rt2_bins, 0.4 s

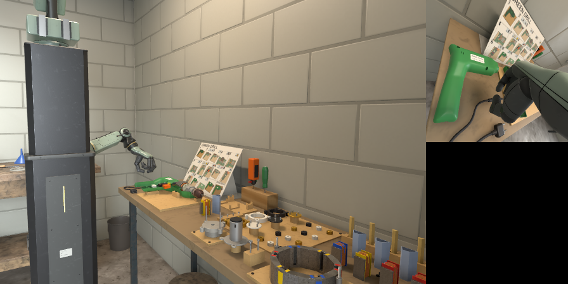R 145 -474 87, -12 5 -99, -58 -81 3, 2, tips 22 41 129, 24 72 131, 8 52 90, -13 48 80. Base. Camera -1504 146 431, 83 -55 -9, -55 -83 1

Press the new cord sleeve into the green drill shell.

0 111 129 125 125 122 70 250 128 128 128 128 128 128 128 128 128 128 128 128 128 128 128
